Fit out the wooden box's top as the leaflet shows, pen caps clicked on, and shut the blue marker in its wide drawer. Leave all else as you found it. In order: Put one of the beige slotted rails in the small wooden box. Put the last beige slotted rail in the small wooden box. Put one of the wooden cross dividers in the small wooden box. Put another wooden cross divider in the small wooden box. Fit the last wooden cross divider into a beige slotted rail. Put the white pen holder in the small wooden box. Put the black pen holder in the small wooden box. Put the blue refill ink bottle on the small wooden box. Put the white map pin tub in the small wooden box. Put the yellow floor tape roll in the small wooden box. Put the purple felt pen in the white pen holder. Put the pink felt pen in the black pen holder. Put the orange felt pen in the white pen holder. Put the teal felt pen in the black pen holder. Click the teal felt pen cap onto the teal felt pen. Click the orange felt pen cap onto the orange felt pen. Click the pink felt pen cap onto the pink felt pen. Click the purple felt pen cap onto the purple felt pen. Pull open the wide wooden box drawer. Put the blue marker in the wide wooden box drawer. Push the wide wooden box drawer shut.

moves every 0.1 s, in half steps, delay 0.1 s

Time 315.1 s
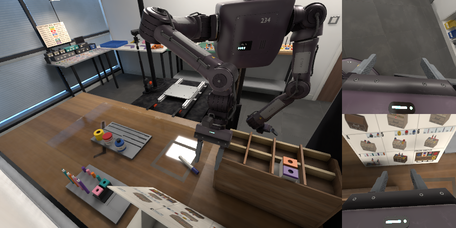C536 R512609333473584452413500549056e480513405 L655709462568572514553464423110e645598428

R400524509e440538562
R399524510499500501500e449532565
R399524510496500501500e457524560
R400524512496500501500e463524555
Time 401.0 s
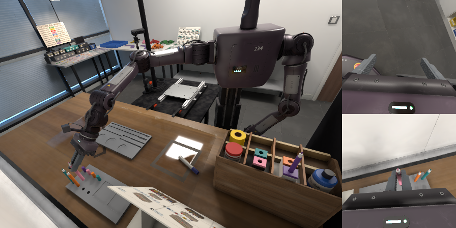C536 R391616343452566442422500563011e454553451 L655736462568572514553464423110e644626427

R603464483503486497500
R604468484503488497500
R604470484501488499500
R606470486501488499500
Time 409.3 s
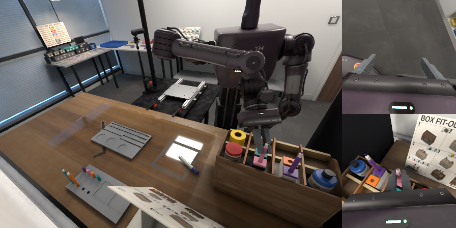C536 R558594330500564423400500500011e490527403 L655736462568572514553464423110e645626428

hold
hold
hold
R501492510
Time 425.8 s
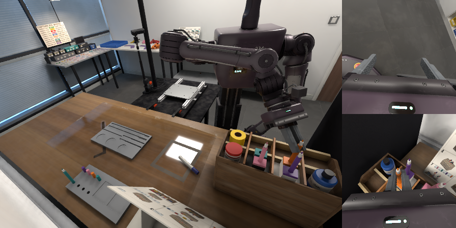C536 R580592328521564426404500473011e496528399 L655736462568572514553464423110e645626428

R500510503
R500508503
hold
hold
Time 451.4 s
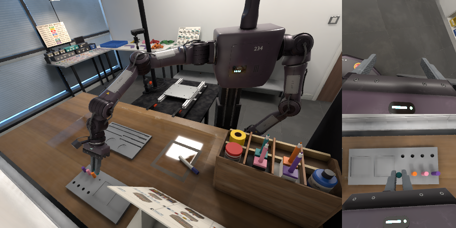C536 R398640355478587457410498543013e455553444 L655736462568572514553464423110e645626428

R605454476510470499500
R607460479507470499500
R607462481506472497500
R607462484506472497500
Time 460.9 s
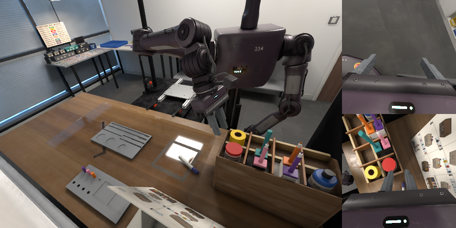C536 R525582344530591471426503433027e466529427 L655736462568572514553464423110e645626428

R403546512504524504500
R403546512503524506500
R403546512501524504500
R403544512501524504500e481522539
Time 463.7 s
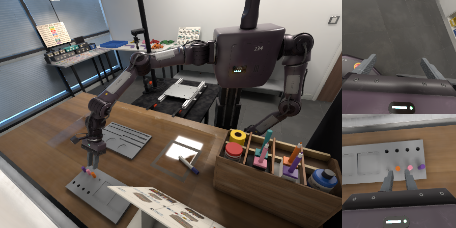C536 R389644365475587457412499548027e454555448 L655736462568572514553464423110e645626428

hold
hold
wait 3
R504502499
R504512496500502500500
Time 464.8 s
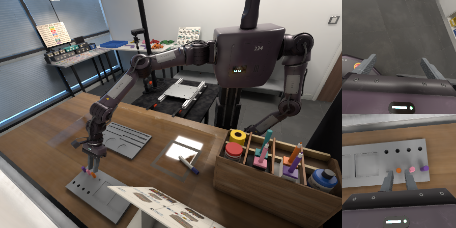C536 R389649362475587457413499549027e456558442 L655736462568572514553464423110e645626428

R497512494
R500504497
hold
hold
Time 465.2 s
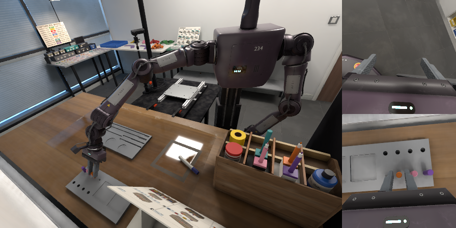C536 R387653360475587457413499549027e457561437 L655736462568572514553464423110e645626428

R504498502499500499473
hold
hold
hold
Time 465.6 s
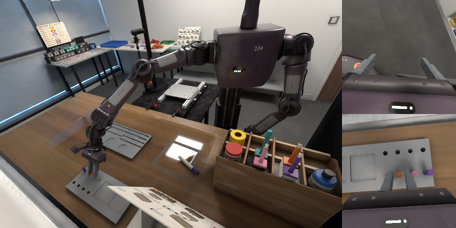C536 R387654360476587456413500549027e458561437 L655736462568572514553464423110e645626428

hold
R503496503
hold
hold
hold
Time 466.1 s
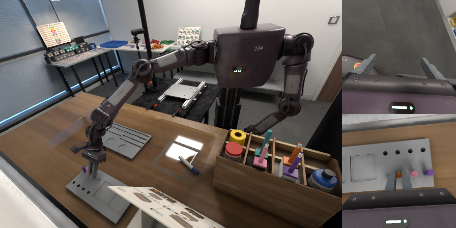C536 R387654360476587456413500549013e458561437 L655736462568572514553464423110e645626428

R504484502
R504468502
R508444500501496501500
R519426497504490502500
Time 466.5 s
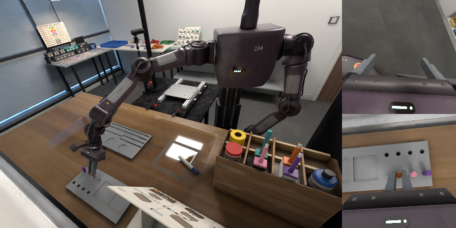C536 R388649360476587456413500549013e457559438 L655736462568572514553464423110e645626428

R548428484507482499500
R575438473510478499500
R590448465508478500500
R595456465507478499500
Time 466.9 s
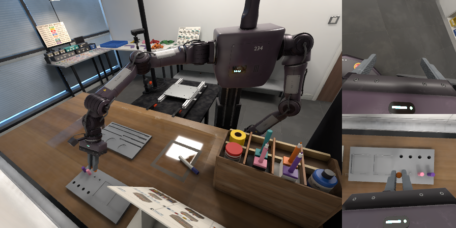C536 R399635355481589458407497536013e455552443 L655736462568572514553464423110e645626428

R597460467507478499500
R597460467506478497500
R598462468506478497500
R599464470504478499500
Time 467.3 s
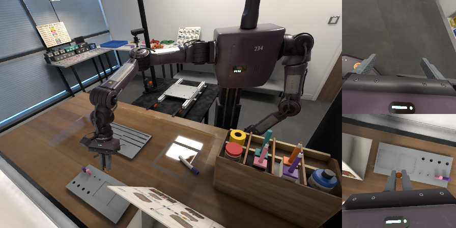C536 R420626347489591460402497520013e455549444 L655736462568572514553464423110e645626428

R599464472504480499500
R600462474504480499500
R600464477504480499500
R600464477504480499500
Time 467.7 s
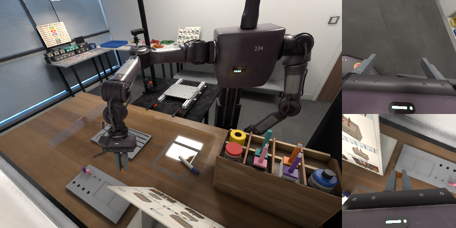C536 R442619341496592461400497504013e456546441 L655736462568572514553464423110e645626428

R600462477503480497500
R602460478503478497500
R601462484501478499500e516474470
R601462484501480499500e519470470
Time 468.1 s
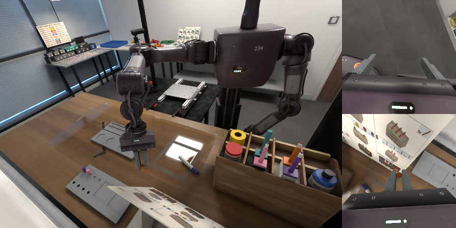C536 R464611335503593464401498488013e459543436 L655736462568572514553464423110e645626428

R600460485500480497500e520474466
R601458487500478497500
R601458490500478497500
R601460492501478499500
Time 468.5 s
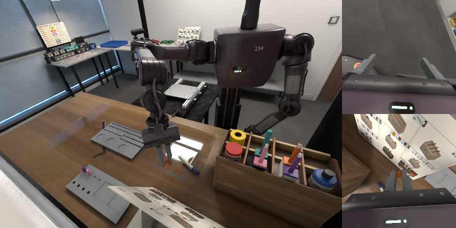C536 R486602332510593465404500472013e462537430 L655736462568572514553464423110e645626428

R602458494500478497500
R602458497500478497500
R601458498500478497500e531474466
R601456498499478496500e533472468
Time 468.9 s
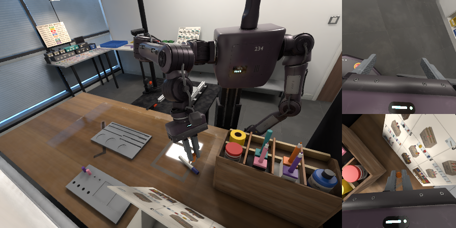C536 R508593330517593468410501456013e468532423 L655736462568572514553464423110e645626428

R602456500497476497500e533476471
R600456504497476497500e534476472
R602456505496476496500
R602456508496476496500
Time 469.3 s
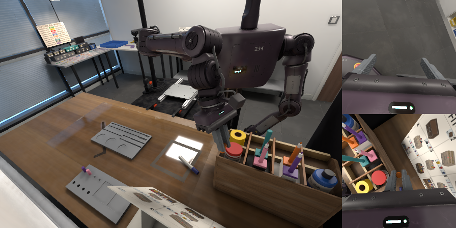C536 R527585330524592470418502443013e475527416 L655736462568572514553464423110e645626428

R603460512496474496500
R603460512496474496500
R603466512495474494500
R604472511493472495500
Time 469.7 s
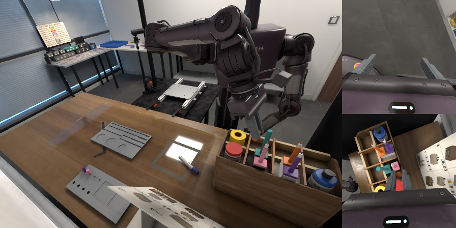C536 R552575332533590473433503426013e483522411 L655736462568572514553464423110e645626428

R597488509492472494500
R585502504492476494500
R558510499493482495500
R530514497496490498500
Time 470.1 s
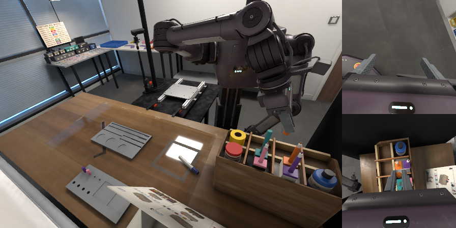C536 R573574333542587475448500414013e491522405 L655736462568572514553464423110e645626428

R510510499499496499500
hold
hold
hold
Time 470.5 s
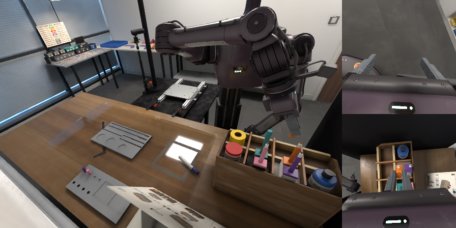C536 R575575332543587476451500413013e492523403 L655736462568572514553464423110e645626428

hold
hold
R500500503
R498500504
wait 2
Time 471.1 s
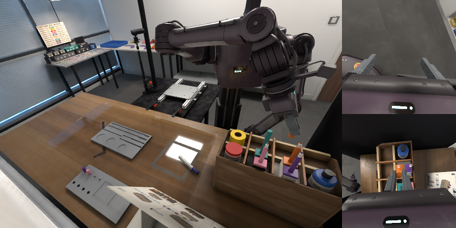C536 R575576333543587476451500413013e492523403 L655736462568572514553464423110e645626428

hold
R503500500
R509500498
R514502495
R520504493
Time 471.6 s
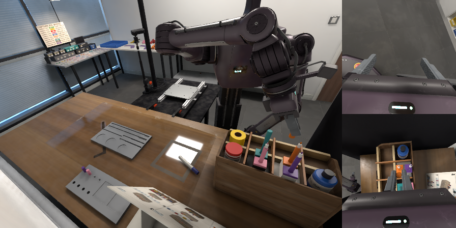C536 R575576332543587476451500413013e493523403 L655736462568572514553464423110e645626428

R522504491
R520504493
R514504495
R507504499
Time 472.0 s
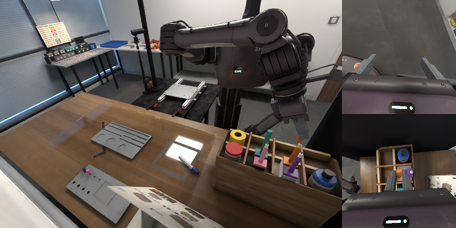C536 R580577330543587476451500413013e497523400 L655736462568572514553464423110e645626428

hold
R500500503
hold
hold
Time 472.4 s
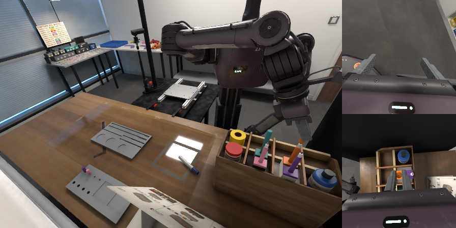C536 R581578329543587476451500413013e498523400 L655736462568572514553464423110e645626428

hold
R501500501
R501504501499502499500
R500508503
R498510504
R501510504
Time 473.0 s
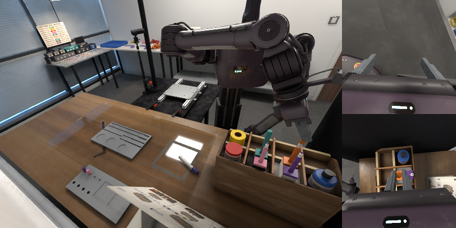C536 R581579329544586475450500413013e497524400 L655736462568572514553464423110e645626428

R501510504
R500510503
R500510503
R500508503
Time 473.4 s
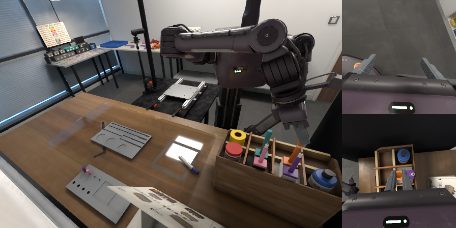C536 R581581329544586475450500413013e497525399 L655736462568572514553464423110e645626428

R500508503
R500508503
R500508503
R500512503
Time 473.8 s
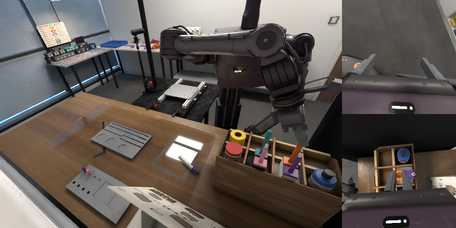C536 R581583329544586475450500413013e496526399 L655736462568572514553464423110e645626428

R499516501
R499520501
R497524503
R499526501
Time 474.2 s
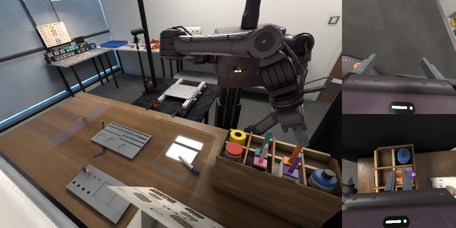C536 R581584329544586474450499413013e496527399 L655736463568572514553464423110e645626428

R500500500500500500500
R500500500501500501500
R503502500501500501500
hold
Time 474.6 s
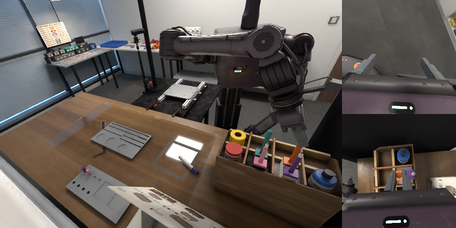C536 R581584329544586474450500413013e496527399 L655736462568572514553464423110e645626428

hold
hold
R500502503500500500511
R500502503501500501500
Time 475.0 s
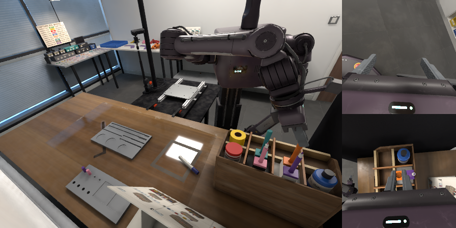C536 R581584329544586474450499413013e496527399 L655736462568572514553464423110e645626428

hold
R500502503
hold
hold
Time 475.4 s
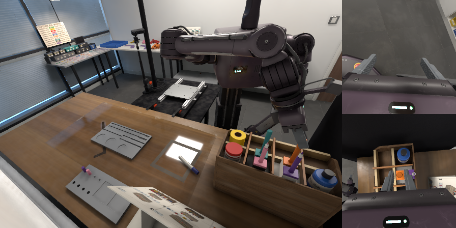C536 R581584329543587475450500413024e497527399 L655736462568572514553464423110e645626428

R498496504
R494486505
R487474509
R474454516500502500500
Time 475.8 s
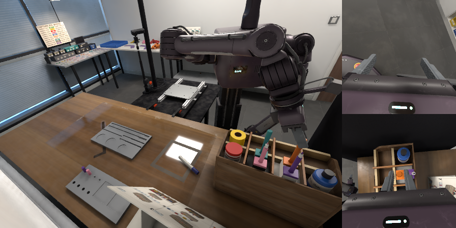C536 R580583329543587475450500413024e496526399 L655736462568572514553464423110e645626428

R456440520501508501503
R428458519504518504500
R403486512505526506500
R392514506505528506500
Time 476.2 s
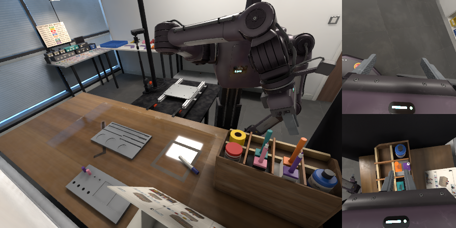C536 R570573333540588473444500417024e490522405 L655736462568572514553464423110e645626428

R391530504505526506503
R394538505504524504500
R399540508503524506500e454518536
R399540510503524506500e458516538
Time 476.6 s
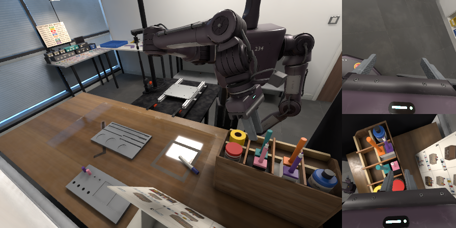C536 R546579333531590469429500430027e479526412 L655736462568572514553464423110e645626428

R399540510501522504500
R400544512501522504500
R400544512501522504500
R402542513498522504500
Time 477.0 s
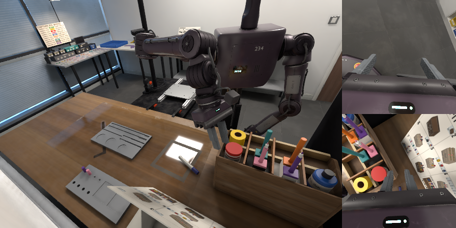C536 R523588335522591465417499444027e469531422 L655736462568572514553464423110e645626428

R401542516498522504500
R401542519498522504500
R401540519497520503500e473524548
R403540521497520503500
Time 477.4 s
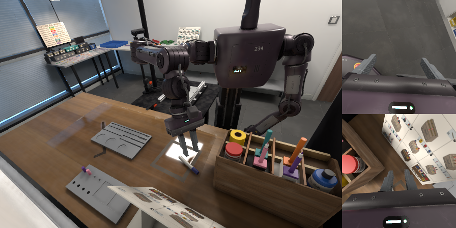C536 R501598338514591462409496458027e461538432 L655736462568572514553464423110e645626428

R403538521497522503500
R403538523497522503500
R402538526497522503500
R402538526496520501500
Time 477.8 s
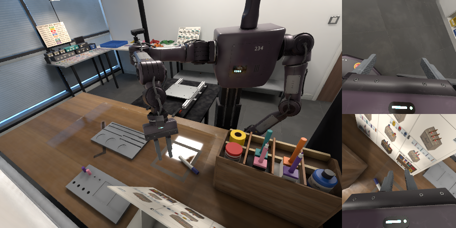C536 R478607342506591458404494474027e456544443 L655736462568572514553464423110e645626428

R404536528496520501500
R402536529496522501500
R402536532494522503500
R402534532494520503500
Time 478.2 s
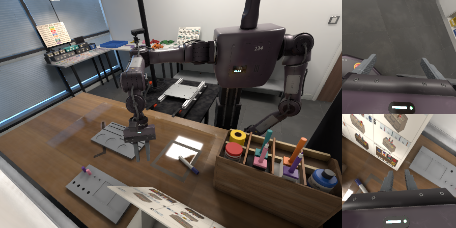C536 R456616348499589455401493490027e454550453 L655736462568572514553464423110e645626428

R403532533493520501500
R403532533493522501500
R403532536493522501500
R403530536493520501500
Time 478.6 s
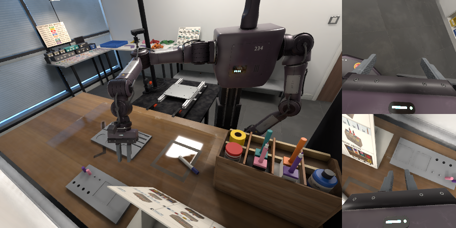C536 R433624355490587452400492506027e453554461 L655736462568572514553464423110e645626428

R405530538493520501500
R405530538490522501500
R405530538490522501500
R405530538489522499500
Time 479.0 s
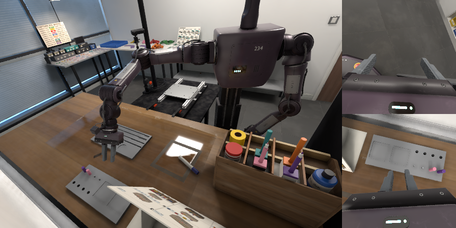C536 R411632363482584449403493522027e453555465 L655736462568572514553464423110e645626428

R405530535489522499500
R409534528487524501500
R423534519487524501500
R447528507489518499500
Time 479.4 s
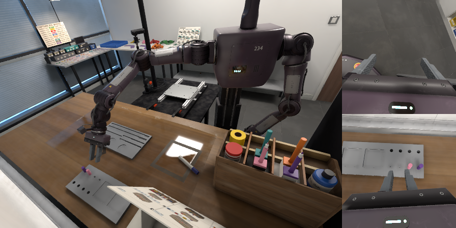C536 R390640370474580446408496539027e453556462 L655736462568572514553464423110e645626428

R473520497492512500500
R493510495
hold
hold
